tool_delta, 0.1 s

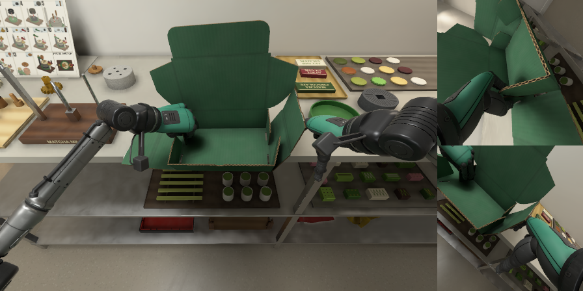R 198 366 302, -3 100 7, -24 -8 97, 95, tips 15 -8 124, 23 101 126, 6 103 125, -10 40 66, -22 39 60. L -93 424 427, 1 87 50, -96 14 -23, 0, tips 8 -39 123, 20 -49 125, 6 -51 124, -10 -43 56, -22 -41 51. Base. Head 0 41. Camera 1304, 0 74 67, 100 0 0

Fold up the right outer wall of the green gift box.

R518505508490493528501t500500500i501502500m500500500r500500500l500500500 L508503516499503501500t511472487i499515493m499514493r500500500l501501501 B500500500
